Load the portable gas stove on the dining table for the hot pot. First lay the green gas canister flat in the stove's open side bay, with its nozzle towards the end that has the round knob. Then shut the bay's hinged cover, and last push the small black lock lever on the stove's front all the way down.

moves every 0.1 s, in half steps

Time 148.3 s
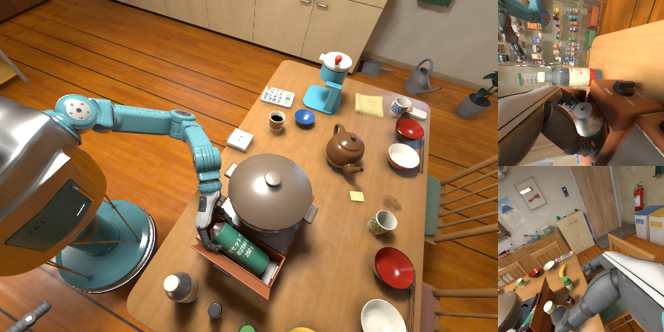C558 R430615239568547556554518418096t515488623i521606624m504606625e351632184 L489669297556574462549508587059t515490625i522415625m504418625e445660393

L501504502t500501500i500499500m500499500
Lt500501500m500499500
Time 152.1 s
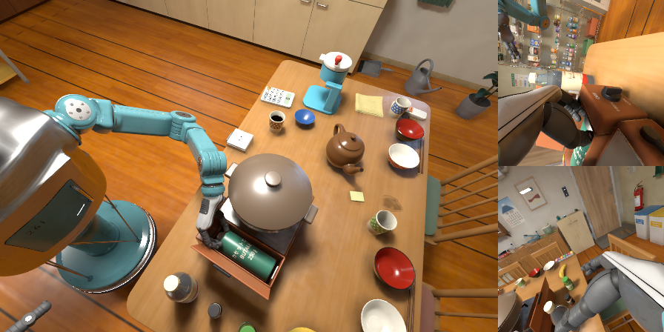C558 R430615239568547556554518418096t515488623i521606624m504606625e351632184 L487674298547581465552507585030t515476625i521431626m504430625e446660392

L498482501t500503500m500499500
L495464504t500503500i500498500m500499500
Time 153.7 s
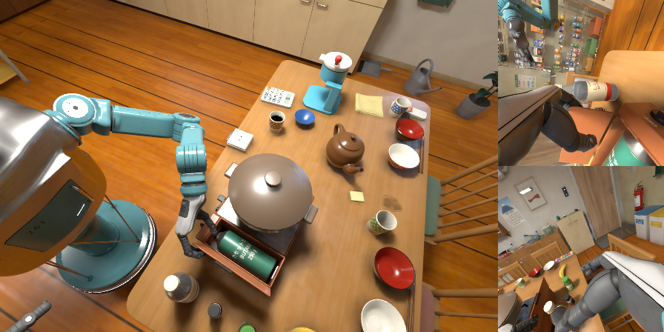C558 R430615239568547556555518418096t515488623i521606624m504606625e351632184 L480656291550579465550506586045t515483625i521423626m504423626e452654384

L523510547498492488500
L521516541498490488500t500502500i500498500m500499500
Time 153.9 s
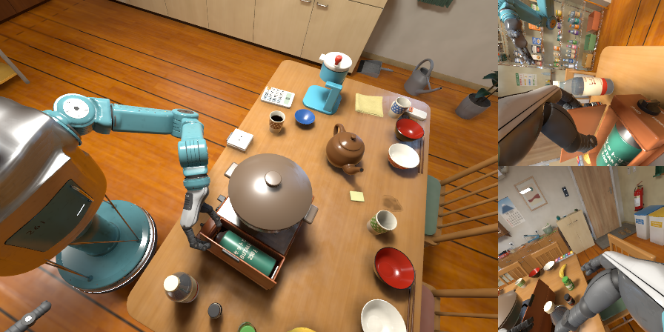C558 R430615239568547556555518418096t515488623i521606624m504606625e351632184 L482657296555577466548505588047t515484624i521422626m504422626e450654389

L518522534493490492500m500499500
L515524524486492496500t501502500i500498500m500498500
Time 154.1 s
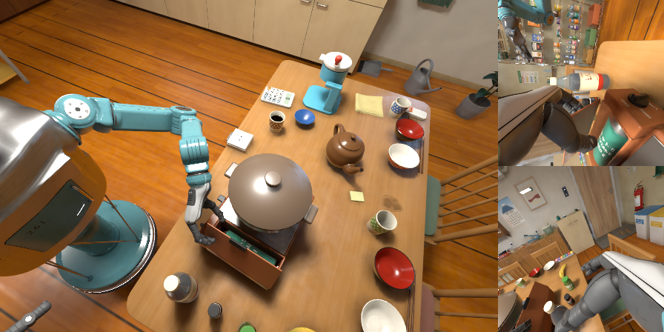C558 R430615239568547556555518418096t515488623i521606624m504606625e351632184 L484659299558574465545507589049t515485624i521421626m504421626e447655394

L510522516483492500500
L508516510483494500500t500502500i500498500m500498500
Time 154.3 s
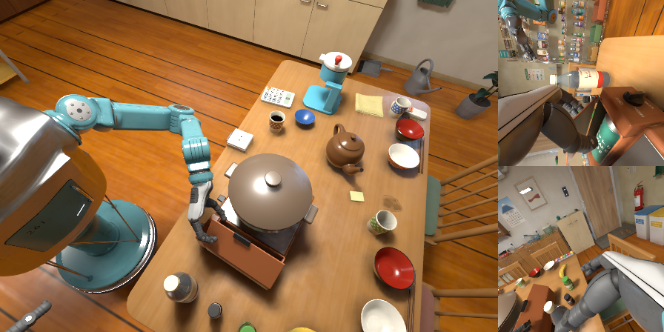C558 R430615239568547556555518418096t515488623i521606624m504606625e351632184 L485661301558572462542513590051t515486624i521420626m504420626e444658398

L507516513484496502500
L507520513482498502500t500502500
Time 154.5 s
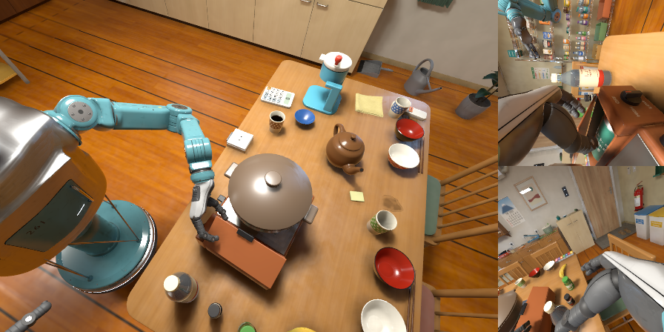C558 R430615239568547556555518418096t515488623i521606624m504606625e351632184 L486663302558570458541519589052t515487625i521419626m504419626e442660400

L506522511484498503500
L505522509488500502500
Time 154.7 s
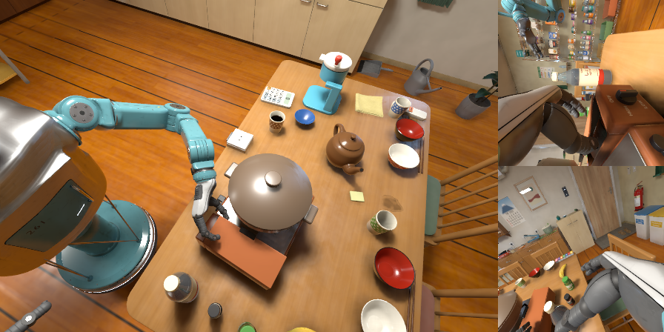C558 R430615239568547556555518418096t515488623i521606624m504606625e351632184 L486665303558568455541524588054t515488625i521419626m504419626e439662403

L504520505
L504518505
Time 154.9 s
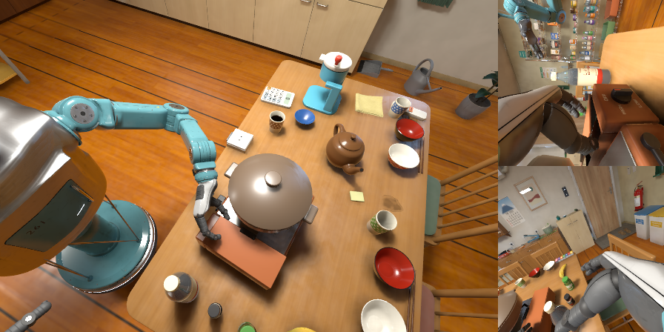C558 R430615239568547556554518418096t515488623i521606624m504606625e351632184 L487668303558567453541526588054t515488625i521419626m504419626e437663404

L502514506
L503510508
